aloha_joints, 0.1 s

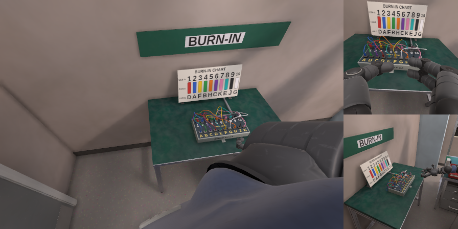R joints -47 -6 54 126 -30 -11 122, 255 -662 183, 82 -40 -42, -44 -90 -1, 30, tips 0 -27 159, 15 25 160, -15 26 160. Torso joints 944. Base. Head -35 50. Camera 111 -50 955, 53 -36 -77, -57 -82 0
[-0.824, -0.102, 0.943, 2.201, -0.516, -0.188, 2.136, 0.20, 0.000, -0.027, 0.159, 0.015, 0.025, 0.160, -0.015, 0.026, 0.160, 0.944, 0.000, 0.000, 0.000, -0.610, 0.874]

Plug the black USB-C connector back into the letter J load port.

done
